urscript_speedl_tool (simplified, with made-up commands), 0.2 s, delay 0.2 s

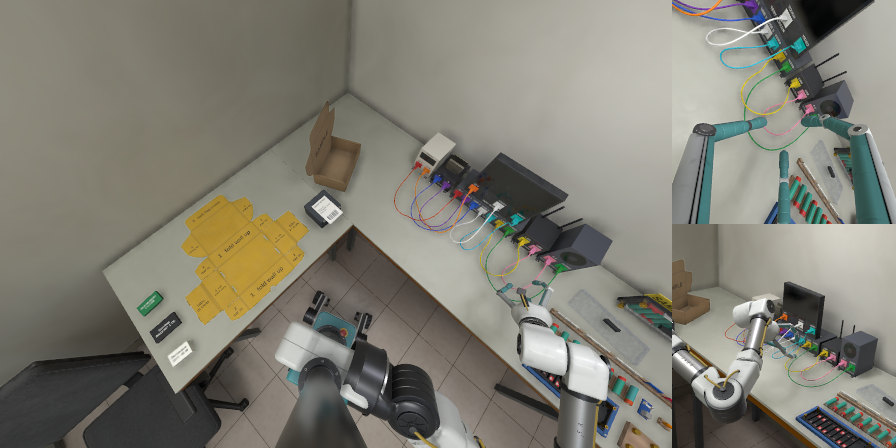R 617 771 76, 55 66 51, 83 -38 -40, 60, tips 0 -36 199, 31 18 199, -31 18 200. Base. Camera 931, -1 93 38, 100 1 0

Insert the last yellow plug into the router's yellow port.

speedl(in_tool([0.000, 0.000, 0.000, 0.00, 0.00, 0.00]), a=5)
rq_move(168)
set_thumb([0.000, 0.000, 0.000])
set_index([0.000, 0.000, 0.000])
set_middle([0.000, 0.000, 0.000])
set_base([0.000, 0.000, 0.00])
